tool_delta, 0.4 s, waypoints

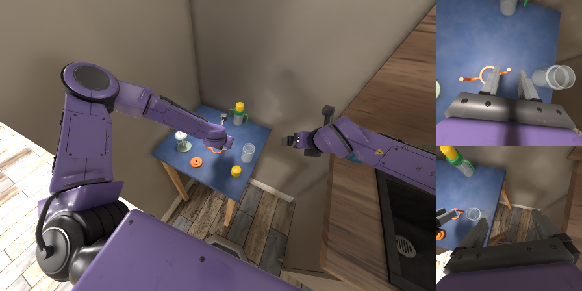R 294 419 335, 7 82 57, 99 0 -12, 94. L 40 552 452, 27 81 52, 89 0 -46, 40. Base. Head 22 52. Camera 649, 0 79 61, 100 0 0

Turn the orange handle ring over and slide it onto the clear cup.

R500500500 L483500559500500500500 B500500500
